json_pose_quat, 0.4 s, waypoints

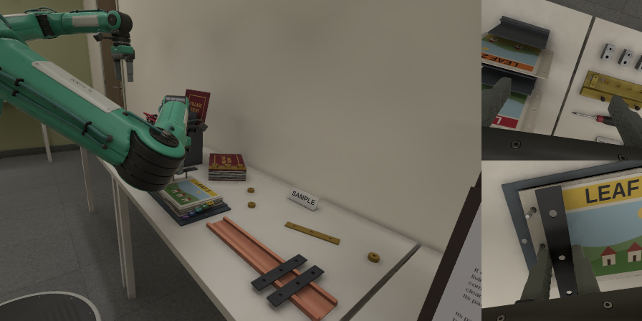R 533 -218 86, 0 0 -100, -11 -99 0, 23. L 543 197 363, 0 0 -100, 0 100 0, 110. Base. Camera 97 -930 395, 69 66 -31, 71 -71 6
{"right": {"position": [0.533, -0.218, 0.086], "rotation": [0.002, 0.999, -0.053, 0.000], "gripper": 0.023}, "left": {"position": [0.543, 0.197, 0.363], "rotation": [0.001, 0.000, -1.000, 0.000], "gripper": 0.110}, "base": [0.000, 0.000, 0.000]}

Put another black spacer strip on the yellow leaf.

{"right": {"position": [0.535, -0.191, 0.080], "gripper": 0.000}, "left": {"position": [0.543, 0.198, 0.363]}}
